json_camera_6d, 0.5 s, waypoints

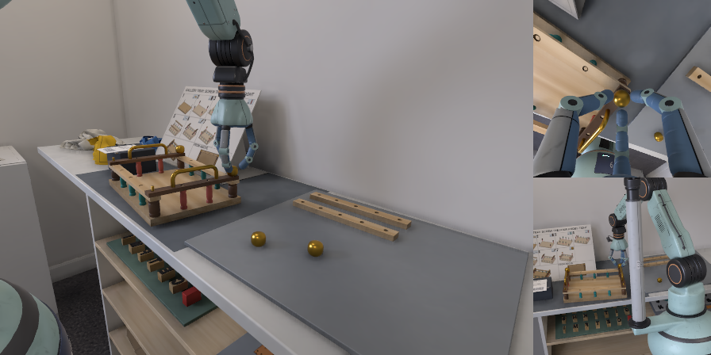R -80 -33 717, -2 95 30, 72 22 -66, 30, tips 0 -23 147, 19 12 147, -20 11 147. Base. Camera 284, 3 -95 -30
{"arm": {"position": [-0.080, -0.033, 0.717], "rotation": [0.696, -0.200, 0.690, 0.718, 0.223, -0.659], "gripper": 0.030, "thumb": [0.000, -0.023, 0.147], "index": [0.019, 0.012, 0.147], "middle": [-0.020, 0.011, 0.147]}, "base": [0.000, 0.000, 0.000]}

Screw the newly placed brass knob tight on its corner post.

{"arm": {"position": [-0.080, -0.033, 0.718], "rotation": [-0.343, -0.297, 0.891, 0.939, -0.082, 0.335], "gripper": 0.030, "thumb": [0.000, -0.023, 0.147], "index": [0.019, 0.012, 0.147], "middle": [-0.020, 0.011, 0.147]}, "base": [0.000, 0.000, 0.000]}
